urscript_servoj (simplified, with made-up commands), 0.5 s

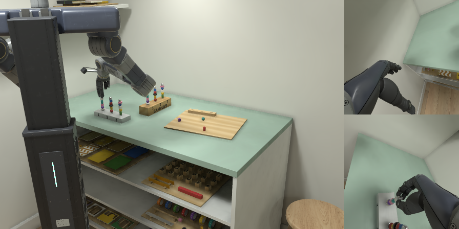R joints 41 45 -72 86 27 -66 27, 573 -151 122, 0 0 -100, 99 16 0, 6, tips 15 36 124, 24 58 125, 6 57 125, -10 42 56, -22 41 51. L joints -44 41 52 112 -24 -98 -24, 495 182 246, 0 0 -100, -100 0 0, 96, tips 15 12 123, 21 -106 124, 4 -106 125, -13 -107 122, -28 -104 102. Torso joints 661. Base. Camera -1255 -245 683, 92 -15 -36, -17 -98 -2
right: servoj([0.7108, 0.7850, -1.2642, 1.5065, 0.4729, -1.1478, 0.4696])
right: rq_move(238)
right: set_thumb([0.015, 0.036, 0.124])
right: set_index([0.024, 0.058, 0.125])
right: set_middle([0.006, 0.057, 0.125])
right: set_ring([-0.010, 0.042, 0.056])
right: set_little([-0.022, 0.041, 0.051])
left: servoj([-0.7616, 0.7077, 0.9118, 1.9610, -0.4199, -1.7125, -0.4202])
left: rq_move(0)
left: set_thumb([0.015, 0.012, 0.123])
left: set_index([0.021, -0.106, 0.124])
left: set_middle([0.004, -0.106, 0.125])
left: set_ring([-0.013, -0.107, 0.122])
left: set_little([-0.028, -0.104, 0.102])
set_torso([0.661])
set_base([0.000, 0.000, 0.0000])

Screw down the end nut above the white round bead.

right: servoj([0.2655, 0.8004, -1.0475, 1.2992, 0.0213, -1.7045, 1.4863])
right: rq_move(255)
right: set_thumb([0.016, 0.044, 0.121])
right: set_index([0.023, 0.053, 0.124])
right: set_middle([0.006, 0.052, 0.123])
right: set_little([-0.021, 0.041, 0.051])
left: servoj([-0.7623, 0.7063, 0.9129, 1.9610, -0.4188, -1.7109, -0.4197])
set_base([0.000, 0.000, 0.0004])
